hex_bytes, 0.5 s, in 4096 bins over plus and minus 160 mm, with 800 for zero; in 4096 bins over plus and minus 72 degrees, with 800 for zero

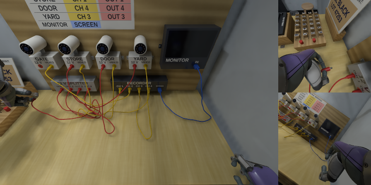R 299 433 107, -5 82 57, -7 -57 82, 12, tips 17 28 107, 17 67 108, 6 43 74, -10 40 66. L -492 405 395, 47 73 49, 82 -57 6, 1, tips 18 -35 106, 20 -56 108, 6 -45 63, -10 -43 56. Base. Head 0 43. Camera 514, 0 68 74, 100 0 0

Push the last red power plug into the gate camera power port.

800800800800800800DEC8008008008008008008008008008008008008148057F87F77FD804FFF7F485182B7F37BC82D800800800800800800800800800800800
